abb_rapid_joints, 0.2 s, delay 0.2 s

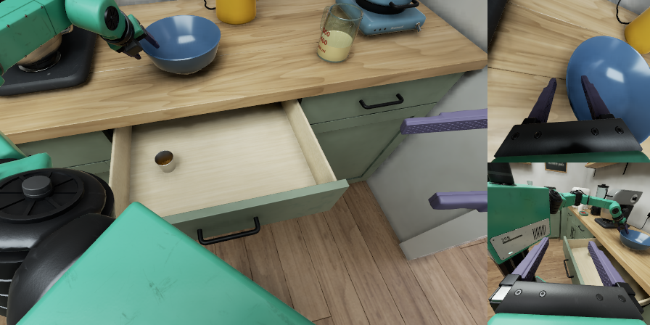R joints 45 44 -32 97 -40 93 -67, 329 -51 1158, -49 85 -18, 87 50 0, 80. L joints 62 94 -67 74 -99 45 47, 491 600 974, 57 36 -74, 77 -55 33, 50. Torso joints 746. Camera 112 39 1365, 45 29 -84, 54 -84 0
T_ROB_R: MoveAbsJ [44.6,43.8,-32.4,97.3,-40.3,93.3,-67.3], vmax, fine, tool0;
T_ROB_R: g_MoveTo 80.0;
T_ROB_L: MoveAbsJ [62.2,94.2,-66.9,74.2,-98.6,44.9,46.7], vmax, fine, tool0;
T_ROB_L: g_MoveTo 50.1;
Set_torso [746.2];

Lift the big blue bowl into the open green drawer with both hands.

T_ROB_R: MoveAbsJ [44.7,43.8,-32.5,97.3,-40.3,93.3,-67.3], vmax, fine, tool0;
T_ROB_L: MoveAbsJ [62.1,94.0,-66.9,74.0,-98.5,44.9,46.5], vmax, fine, tool0;
T_ROB_L: g_MoveTo 10.1;
